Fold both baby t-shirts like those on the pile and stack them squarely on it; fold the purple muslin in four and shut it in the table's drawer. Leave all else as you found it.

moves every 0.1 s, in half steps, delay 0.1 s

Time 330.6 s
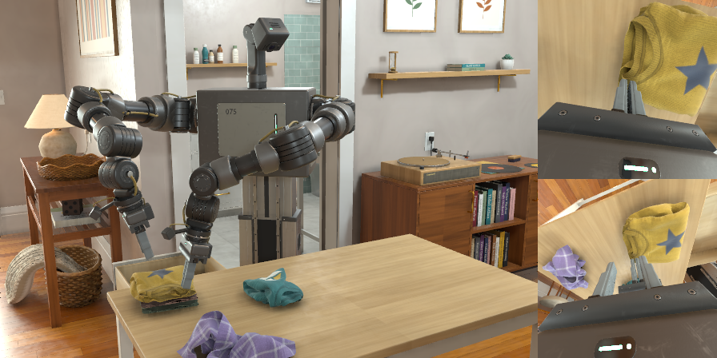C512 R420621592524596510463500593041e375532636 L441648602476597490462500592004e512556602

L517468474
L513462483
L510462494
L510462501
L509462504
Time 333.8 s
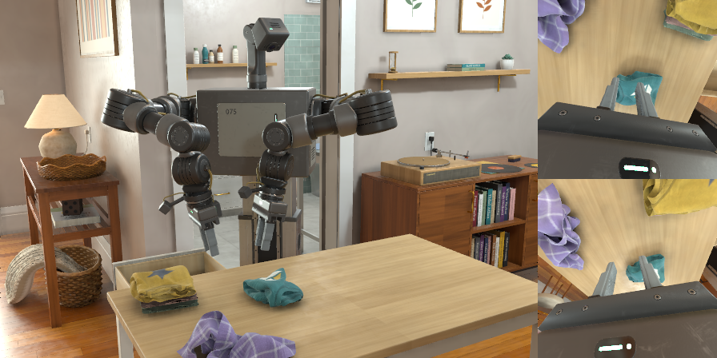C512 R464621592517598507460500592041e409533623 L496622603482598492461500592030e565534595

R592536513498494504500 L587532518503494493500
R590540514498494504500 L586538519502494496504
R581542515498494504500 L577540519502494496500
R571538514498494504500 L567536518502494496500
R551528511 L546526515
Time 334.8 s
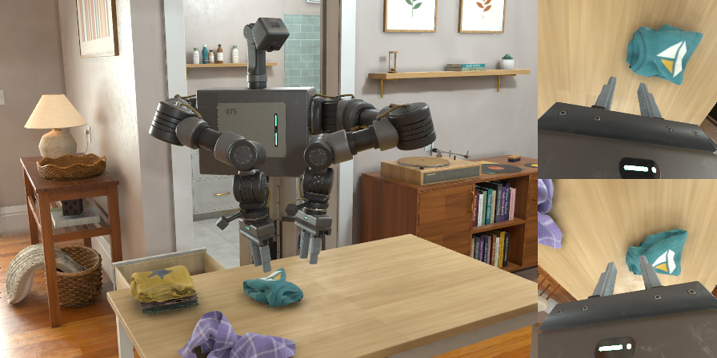C512 R492633597512599506454500589041e434542622 L522633609487599494455500589039e585543599

hold
R501502502 L498502501500500500503
R505506504502500499500 L496506500501500502500
R511516507503500498500 L494514501500498504500
R518526510508500498500 L491526501502498508500
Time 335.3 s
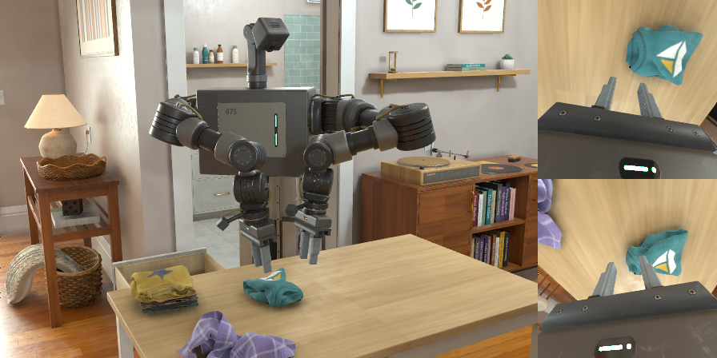C512 R492634597512599506454500589041e434542622 L521634609487599494455499589040e585544599

R522536513510500497504 L489536504502498511503
R522542513511500496500 L486544504503500512500e521540508
R517548513513500495506 L489548504503500512500
R512550512512500493500 L490550503503500512500
R507552508509500495500 L493552504502498511500
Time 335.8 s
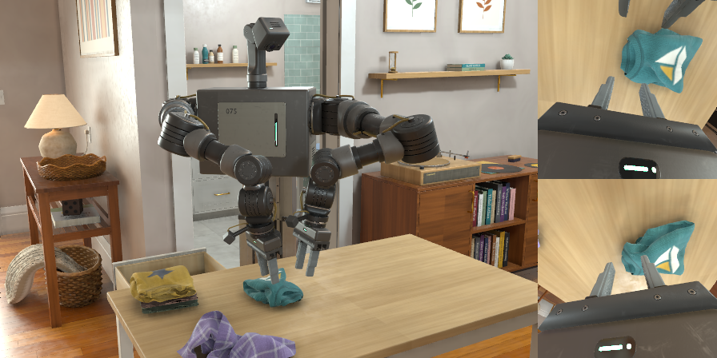C512 R497643600515598515454494589047e439550623 L519643610479598496455494589045e588552601

R503554505 L495552503
R502550503 L498550504
R498546501 L498546504
R498536501 L499538503
R498528501 L498526501
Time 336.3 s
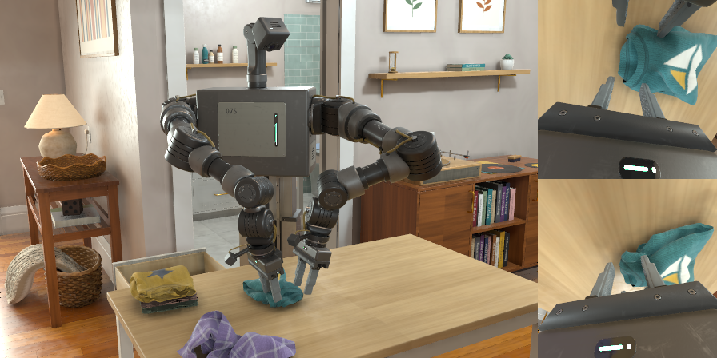C512 R498655601518597519454491588047e443560625 L518655611475597497454491588045e591563604

R498514501 L500514500
hold
R500500500
R500500500
hold
hold
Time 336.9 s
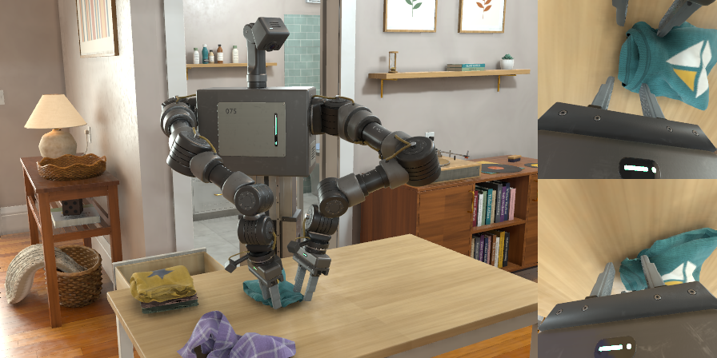C512 R497659601518597519454491588047e444563625 L518659611475597496454491588045e591566604

L500500500
R500502500 L500502500
hold
R500504500 L500504500
L500504500
R500504500 L500504500
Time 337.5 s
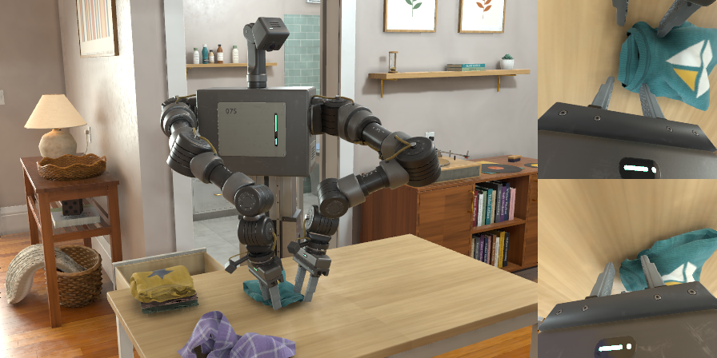C512 R497660601518597519454491588047e444563625 L518660611475597496454491588045e591566604

R500504500 L500504500
R498504501
R498504501 L500504500
hold
R500502500 L498504501
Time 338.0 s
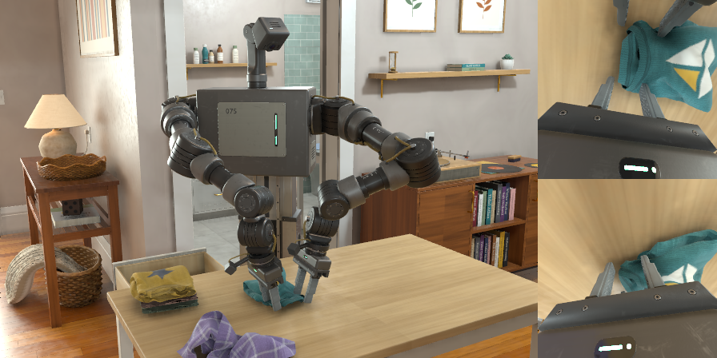C512 R497660601518597519454491588047e444564625 L518661611475597496454491588045e591567605

R500502500
L500504500
R500502500
hold
hold
hold
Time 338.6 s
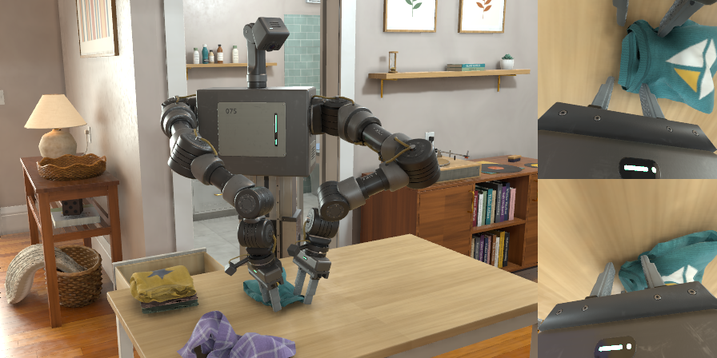C512 R497661601518597519454491588047e445564626 L518661611475597496454491588045e591568605

hold
R500502500 L500502500
hold
R500502500 L500502500
R500502500 L500502500
hold
R498502501 L498502501
R500502500
R500502500 L500504500
R500502500
hold
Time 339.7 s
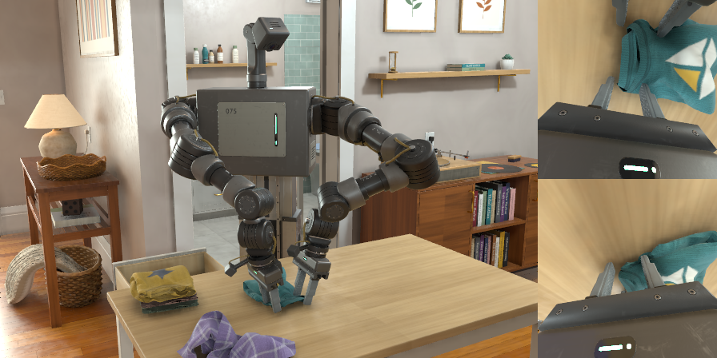C512 R497662601518597519454491588047e445565626 L518662611475597496454491588045e591568605

R500502500
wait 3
R500500500500500500494 L500502500500500500496
R499500503 L499502503
R498500504500500500489 L499502505499500498490
R496502505 L497502507
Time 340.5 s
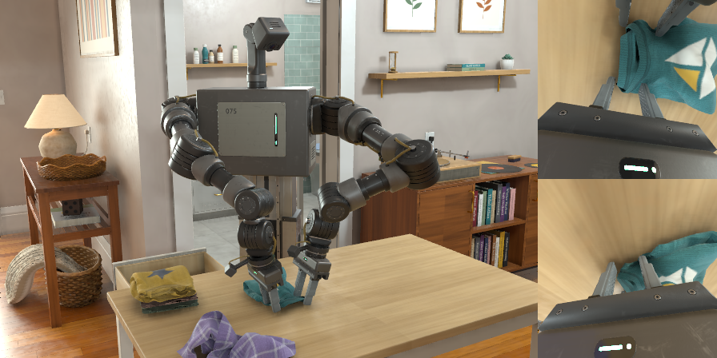C512 R497662601518597519454491588041e445565626 L518662611474597497454491588041e591568605

R497502507500500500492 L497502507500500500492
R495502508 L497504507500500500500
R497502507500500500495 L497504507500500500495
R497504507 L497504507
R497504507500500500494 L497502507499500498494
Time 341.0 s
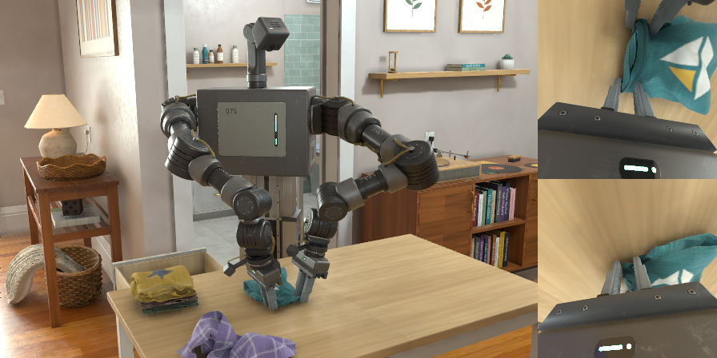C512 R496662603517597519454491588022e443565625 L517662612474597497454491588022e590569605

R497502507 L497504507
R497502507500500500494 L497504507499500498494
R495502508 L498504508500500500500
R495502508500500500497 L497504507500500500496
R495502508 L497504507
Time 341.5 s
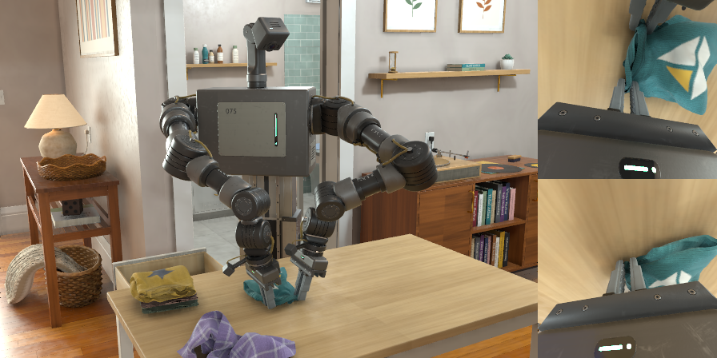C512 R496662604518597519454491588011e441565625 L516662614475597496454491589011e589569604

R497504507 L497504507
L497504507
hold
L499502503
hold
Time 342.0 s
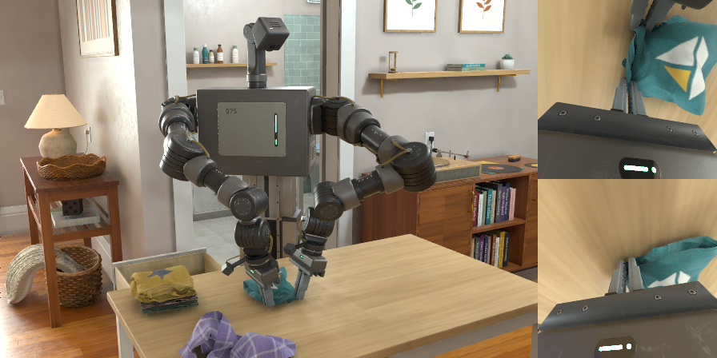C512 R495662605518597518454492588007e439565625 L515662615475597496454491588005e588570604

hold
hold
hold
L498504501
hold
hold
hold
hold
L500502500
hold
hold
hold
L501504502
hold
hold
R497504502
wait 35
R498498501 L498498501
R497490502498500501500 L499490503499500498500
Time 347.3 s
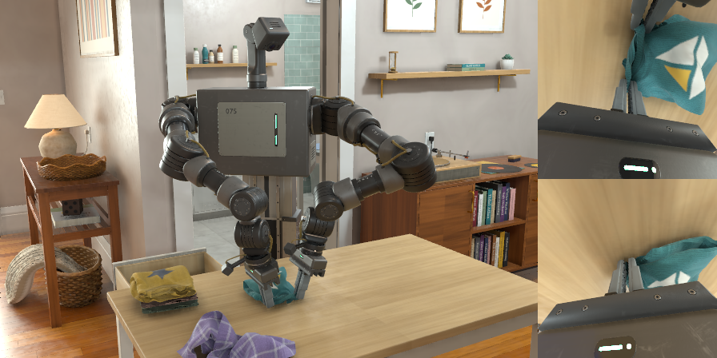C512 R495662605518597518454492588007e439565625 L515662615474597496454491588005e589570604

R497476502497502499500 L498476504496500498500
R497460502497502499495 L496462505496500498495
R497446502496502498500 L496452505496502498500
R494440501495504499500 L497444502495504496500
R492438502495506499500 L496440498495506496500
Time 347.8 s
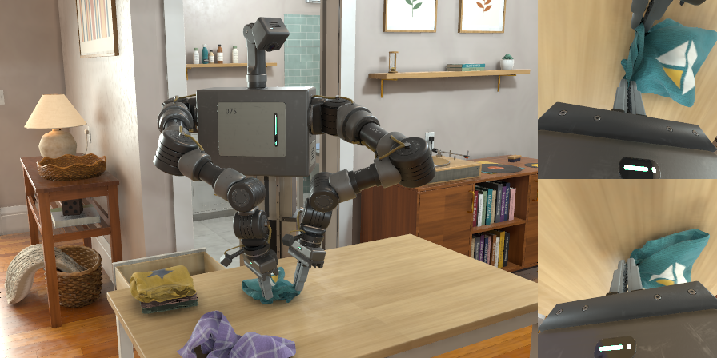C512 R495655606519597516455494589004e434561623 L515655616476597494454494589003e587565602

R489438502496508498500 L493438497496508498500
R488438503496508498500 L493438497496508498500
R487438501497508499500 L492438495496508498500e482438485
R487438501497508499500 L492438495496508498500
R487436498499508498500 L494438494496510498500
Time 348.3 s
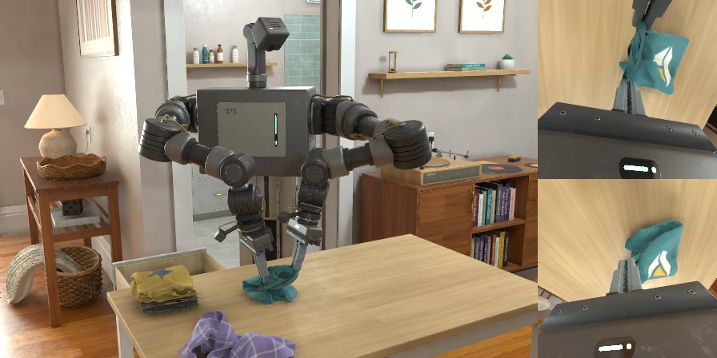C512 R492640606521597511461498592004e425551622 L513640615477597492460498591003e582553599

R486438497499508498500 L492438495497510499500
R488438496499508498500e478452502 L491438493499510498500
R486438497500510500500e478454502 L493438492500510500500
R488438496500510500500 L492438491500510500500
R486438497500510500500 L494438490500510500500
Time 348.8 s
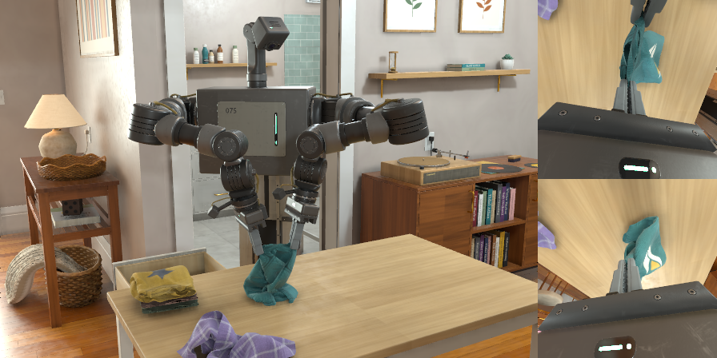C512 R489625605523597508467500595004e418541622 L512624614477597492467500594003e581539598

R488438496500508500500 L493438488500510500500
R486438497500508500500 L493438488502508499500
R488440496500510500500 L490440487502508499500
R486444497501510502500 L492444486500508500500
R488450496501508502500e492454510 L494452490500508500500
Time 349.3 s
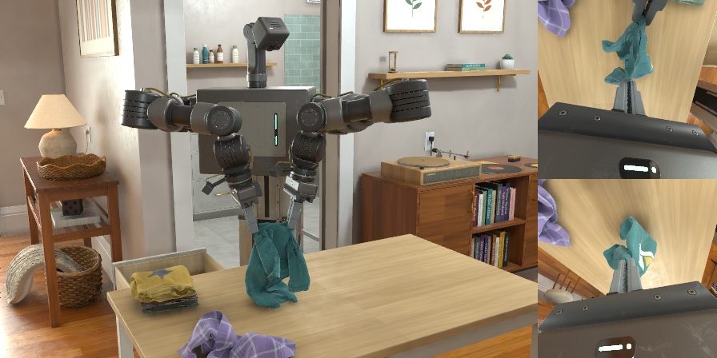C512 R486609604523597506475500597004e414532623 L510609611477597494474500597003e582527600

R491464496e494454510 L496464493500506500500
R495478499500504500500e496462509 L497476495
R497490499e498484504
hold
hold
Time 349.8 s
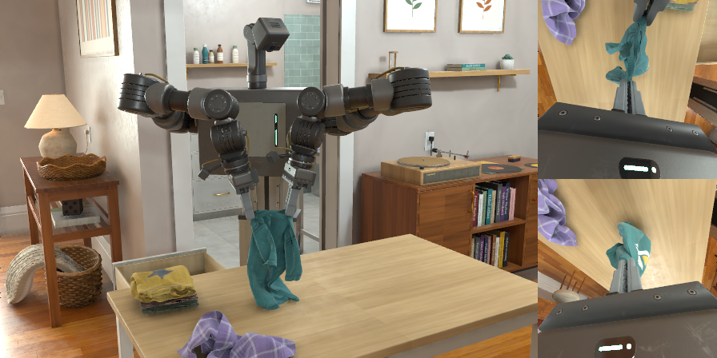C512 R484601604523597505479500598004e413523625 L509601609476597495478500598003e583521602

hold
hold
hold
R498496501 L500496500
R498484501e500484500 L500484500e498478501
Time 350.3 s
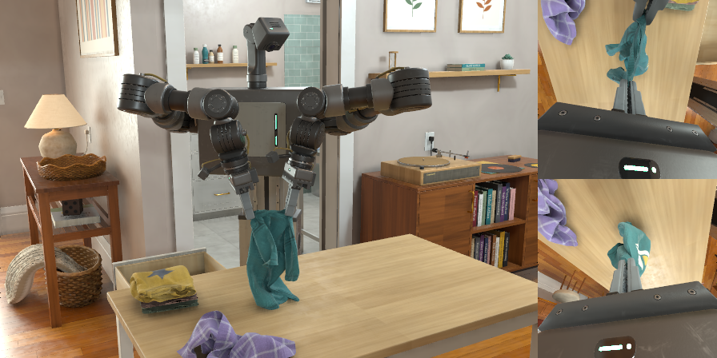C512 R484601604523597505479499598004e412523625 L509601609476597495478500598003e583521602

R500470500e500468500 L500470500e498462501
R500454500e500454500 L501454502e498452501
R499446503e501448502 L501444502e501448502
R498438501e499442503 L501438502e502442503
R500444500e499446503 L500444500e499446503
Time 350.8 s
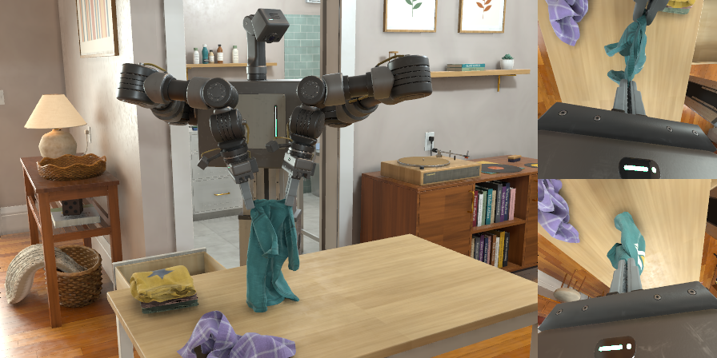C512 R484593604523597505479500598004e412515625 L509593609476597495478500598003e583513602

R500452500e500454500 L500452500e498454501
R500456500e500456500 L500458500e499456498
R499454498e500454500 L500454500e499452498
R498450501e498450501 L500450500e500450500
R498452501e498452501 L500450500e500452500
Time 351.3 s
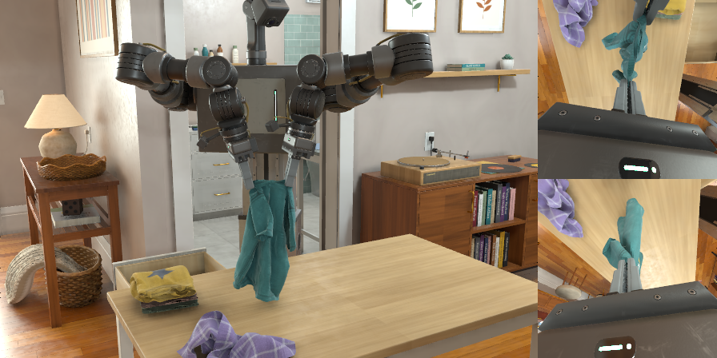C512 R484581603523597505479499598004e413503625 L508581609476597495478500598003e583500602

R498452501e498452501 L501454502e500454500
R500458500e500456500 L501458502e499456498
R500466500e501462497 L500466500e498462497
R500480500e499478498 L500480500
hold
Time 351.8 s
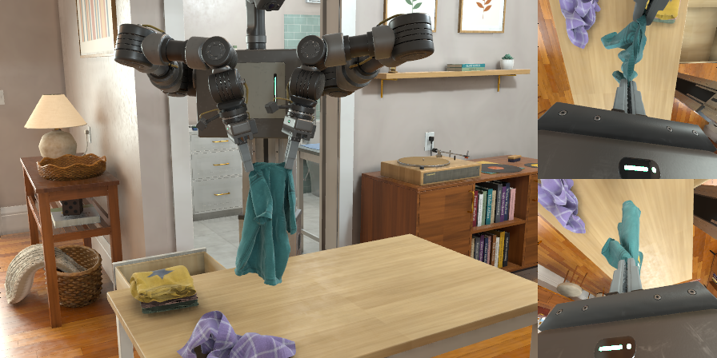C512 R484570604523597505479500598004e413492625 L508570609476597495478500598003e583489602

hold
hold
R498498501
hold
hold
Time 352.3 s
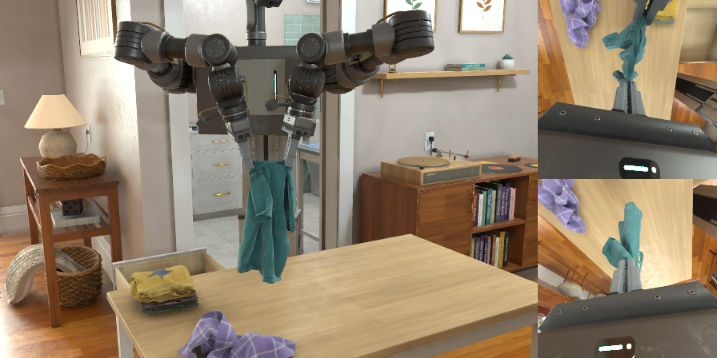C512 R484569604523597505479499598004e412491625 L508569609476597495478500598003e583488602

hold
hold
hold
hold
hold
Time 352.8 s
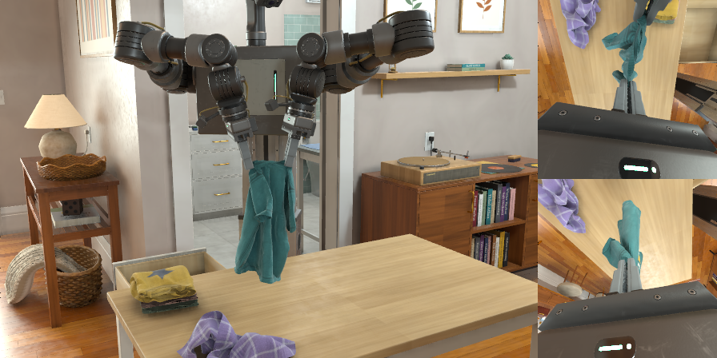C512 R484569604523597505479499598004e412491625 L508569609476597495478500598003e583488602

hold
hold
hold
hold
hold
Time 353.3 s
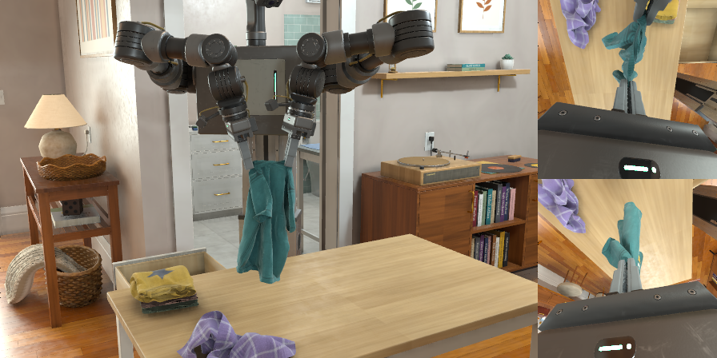C512 R484569604523597505479499598004e412491625 L508569609476597495478500598003e583488602

hold
hold
hold
hold
hold
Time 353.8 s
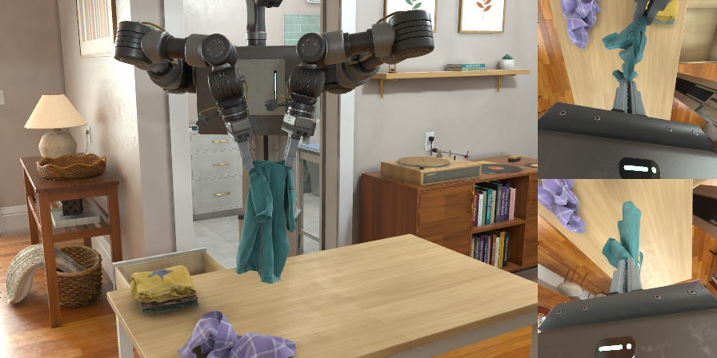C512 R484569604523597505479499598004e412491625 L508569609476597495478500598003e583488602

hold
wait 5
B500500500
B495500500
B485500500
B474500496
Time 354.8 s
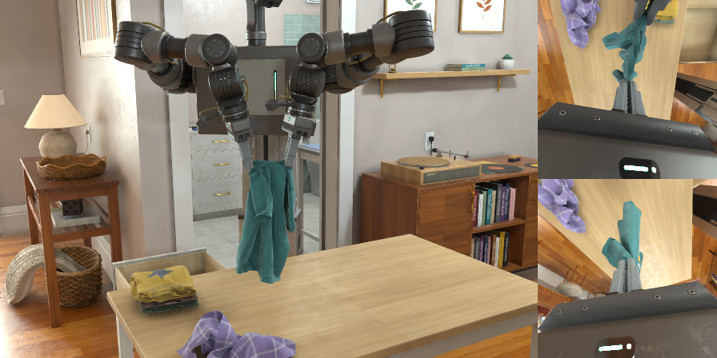C512 R485569604523597506479499598004e413491625 L509569609477597495478500597003e584488603

L506496510 B463501490
L503494512497502499500 B453501487
B445502489
B438502489
B435503491
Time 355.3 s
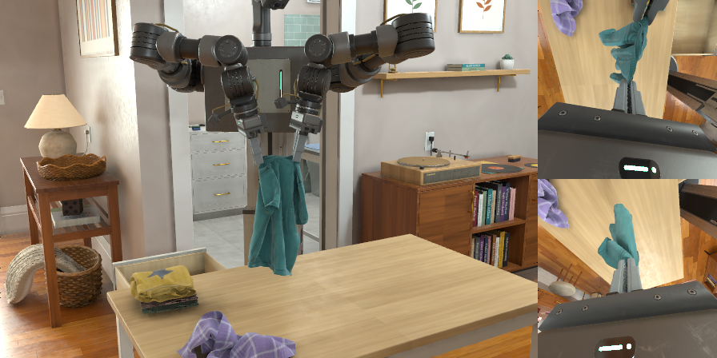C512 R491569628523597506478499598004e419491652 L515569634477597494478500598003e590488631

B433503494
B433503496
B437503499
B441502500
B448502502
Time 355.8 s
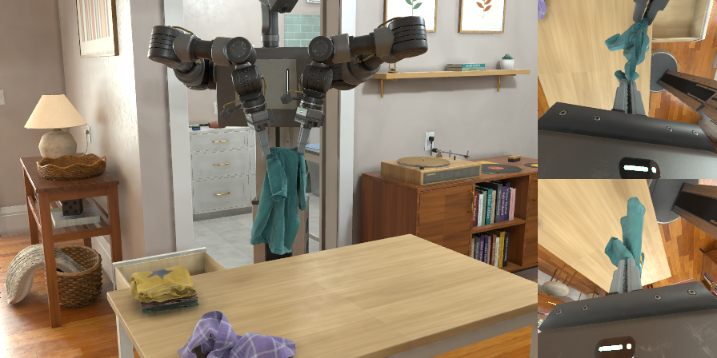C512 R497569663523597505480500598004e425491687 L521568668476597495479500598003e596488663

B458502502
B468502502
B479502504
B490502504
hold
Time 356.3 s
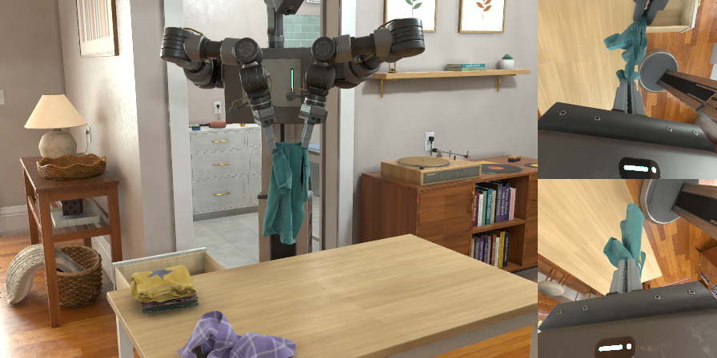C512 R500569680523597505480500598004e428491701 L524568685477597494480501598003e599488677

hold
hold
hold
hold
hold
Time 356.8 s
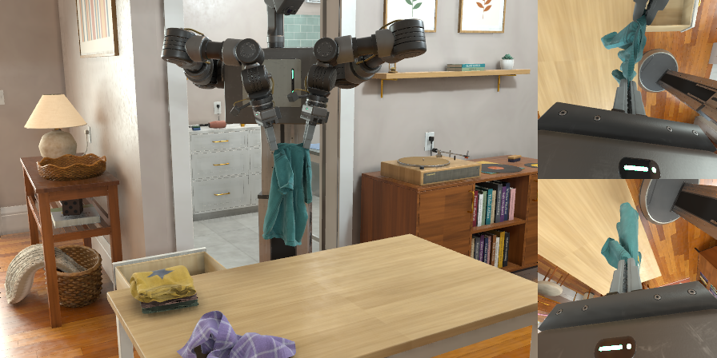C512 R501569679523597506479499598004e429491701 L525569684477597495479500598003e600488678

hold
hold
B500500500
hold
hold
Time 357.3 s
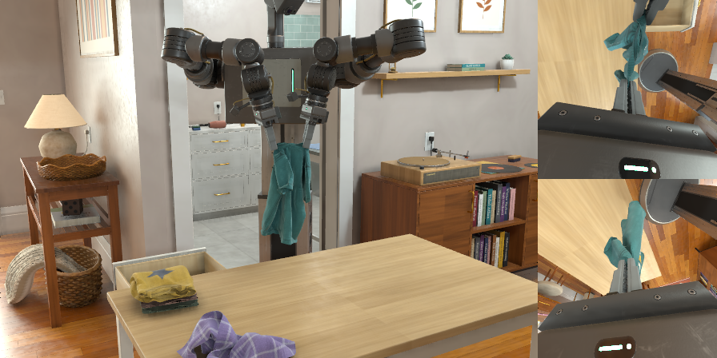C512 R501569680523597506479499598004e429491701 L525569685477597495479500598003e599488678

hold
hold
R500500500
B501500504
B503500512
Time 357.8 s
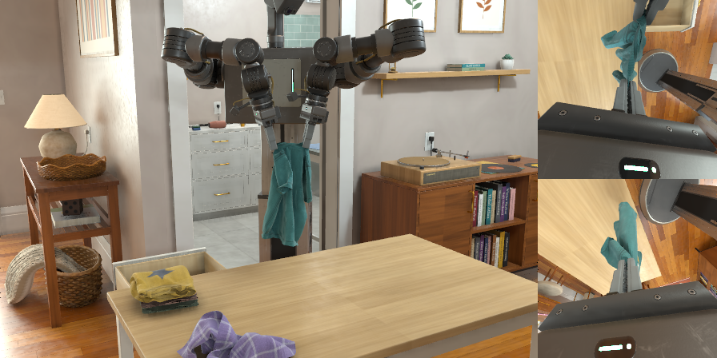C512 R501569680523597505479500598004e429491701 L525569685477597495479500598003e599488678

B505500524
B507500536
R506500499 B510500548
L506500499 B512501556
B514501563
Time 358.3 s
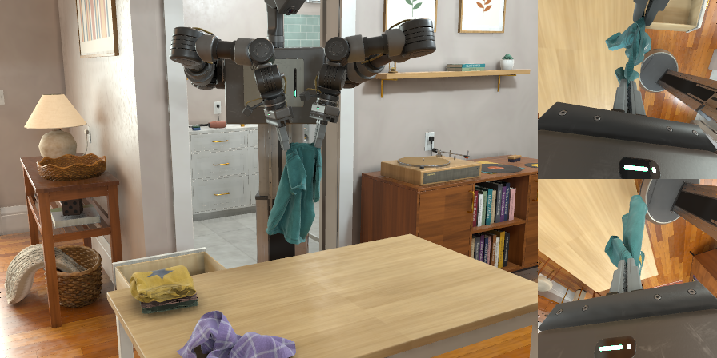C512 R516569676523597508467500594004e444491685 L539569684478597492466500594003e616488689

L503500501 B515501570
B515501572
L499500503500498500500 B516501576
R501500502500498500500 B516501575
B515501573
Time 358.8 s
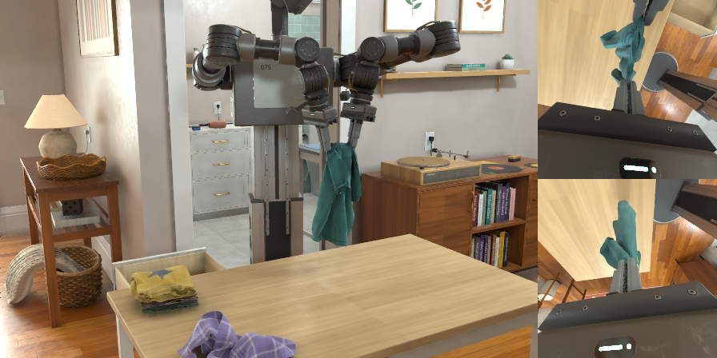C512 R544569674520597514445499584004e469491667 L564569688480597487444500583003e636488709

B514501570
R498498501 B512501563
B511501555
B509501546
R496498500 B506501535
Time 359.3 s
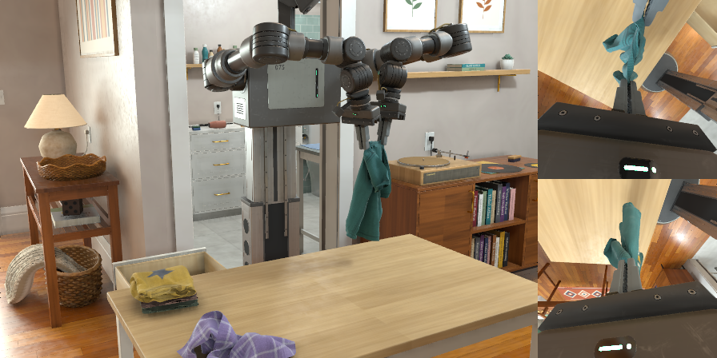C512 R572569679515597518426499567004e501491654 L588569697484597482426500567003e652488735

R495500499 B504501523
L497498499
R495498499 L496498498
hold
hold
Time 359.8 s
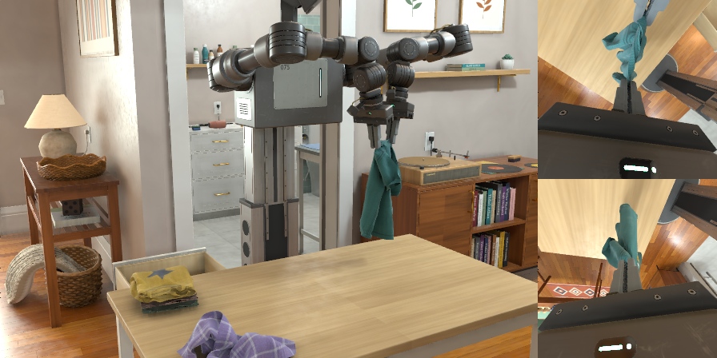C512 R579569681514597519421499562004e510491652 L594569701485597481421500562003e656488743

R500500500
L501500502500502500500
L501500502
L500500500500500500500
hold
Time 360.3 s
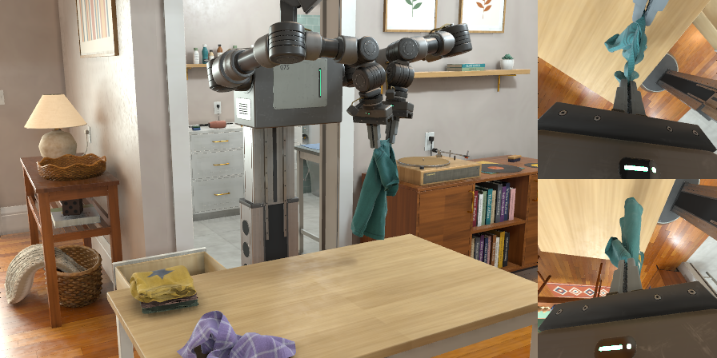C512 R579569682514597519421499562004e510491652 L594569701485597481422500562003e656488743

hold
hold
B500500500
hold
hold
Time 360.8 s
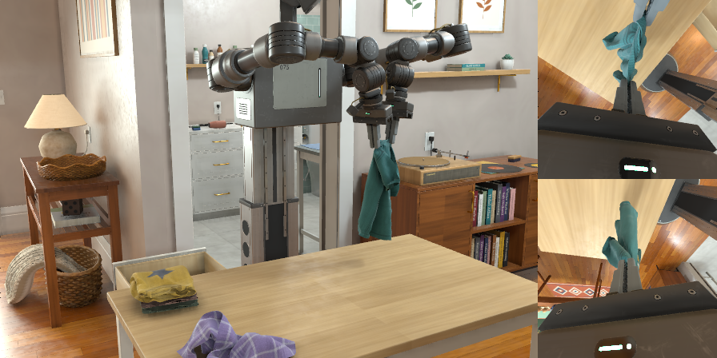C512 R579569682514597519421499562004e510491652 L594569701485597481421500562003e656488743

hold
hold
hold
hold
hold
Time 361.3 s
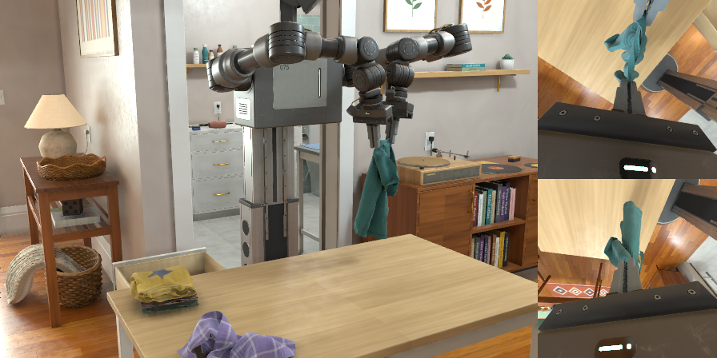C512 R579569682514597519421499562004e510491652 L594569701485597481421500562003e656488743

hold
hold
hold
hold
hold
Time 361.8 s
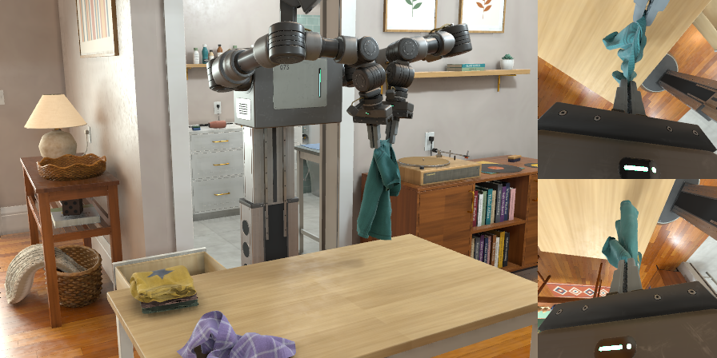C512 R579569682514597519421499562004e510491652 L594569701485597481421500562003e656488743

hold
hold
hold
hold
hold
